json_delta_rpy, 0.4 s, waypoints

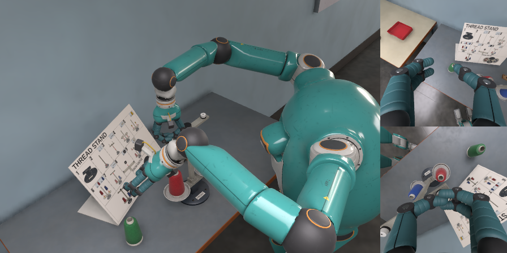R 504 33 347, 2 1 -100, 92 39 2, 0, tips 0 -1 124, 12 0 126, -12 0 125. L 541 299 430, 70 -14 -70, -19 -98 0, 38, tips 0 28 146, 12 -27 146, -12 -27 146. Base. Camera 285 905 1088, 13 -78 -61, -99 -13 -5

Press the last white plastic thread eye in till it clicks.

{"right": {"position": {"x": -3.0, "y": -4.7, "z": 8.6}, "rotation": {"roll": -0.5, "pitch": 0.5, "yaw": 0.0}, "thumb": {"thumb_x": 0.0, "thumb_y": 5.8, "thumb_z": -3.3}, "index": {"index_x": 0.0, "index_y": -5.1, "index_z": -2.0}, "middle": {"middle_x": 0.0, "middle_y": -5.0, "middle_z": -1.5}}, "left": {"position": {"x": 0.6, "y": -0.5, "z": 1.3}, "rotation": {"roll": 0.0, "pitch": -0.1, "yaw": 0.0}, "thumb": {"thumb_x": 0.0, "thumb_y": 0.0, "thumb_z": 0.1}, "index": {"index_x": 0.0, "index_y": -1.0, "index_z": 0.0}, "middle": {"middle_x": 0.0, "middle_y": -0.2, "middle_z": 0.1}}, "base": {"forward": 0.0, "left": -0.1, "turn_left": 0.0}}
